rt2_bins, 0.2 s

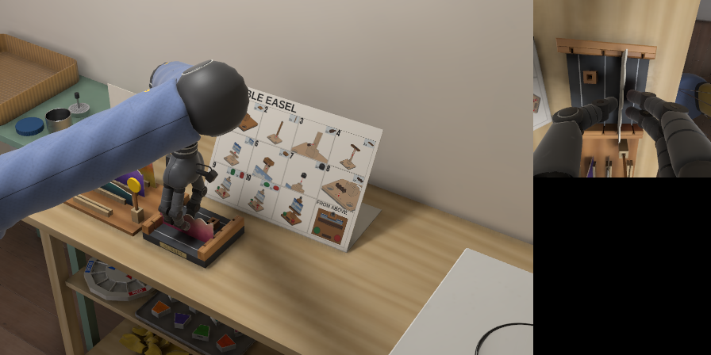R 615 -543 76, -6 3 -100, -93 37 7, 13, tips 0 -19 176, 15 17 178, -15 17 178. Base. Camera -790 -1045 1269, 79 17 -59, 21 -98 0

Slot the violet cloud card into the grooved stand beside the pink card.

0 128 128 135 128 128 128 233 128 128 128 128 128 128 128 128 128 128 128 128
